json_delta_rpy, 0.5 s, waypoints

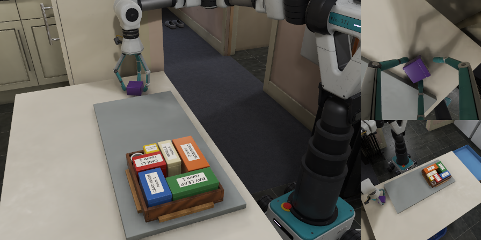R 508 -558 24, 0 0 -100, -99 11 0, 79, tips 0 -46 199, 40 23 199, -40 23 199. Base. Camera 920 570 645, -40 -73 -55, -88 48 -1

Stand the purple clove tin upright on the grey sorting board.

{"arm": {"position": {"x": -0.5, "y": 0.2, "z": -2.8}, "rotation": {"roll": -0.1, "pitch": -0.1, "yaw": 0.0}, "grip": 0.40, "thumb": {"thumb_x": 0.0, "thumb_y": 5.0, "thumb_z": 0.0}, "index": {"index_x": -4.0, "index_y": -2.0, "index_z": 0.0}, "middle": {"middle_x": 4.0, "middle_y": -2.0, "middle_z": 0.0}}, "base": {"forward": 0.1, "left": -0.2, "turn_left": 0.0}}
